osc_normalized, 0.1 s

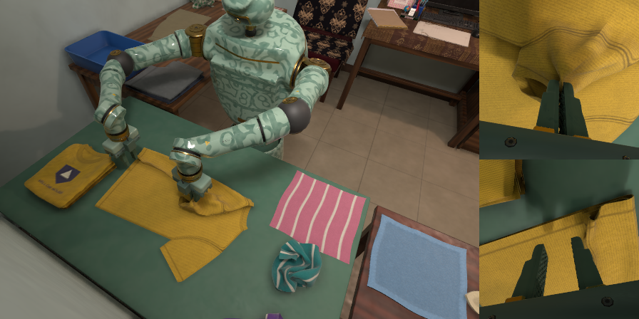R 618 -219 815, 0 0 -100, -100 0 0, 28. L 638 79 835, 0 0 -100, 8 100 0, 4. Base. Camera 962 391 1541, -57 -29 -77, -48 87 3

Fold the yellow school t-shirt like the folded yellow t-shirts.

[0.000, 0.000, 0.000, 0.000, 0.000, 0.000, 0.48, -0.054, 0.003, 0.069, -0.001, -0.002, 0.027, 1.00, 0.000, 0.000, 0.000]
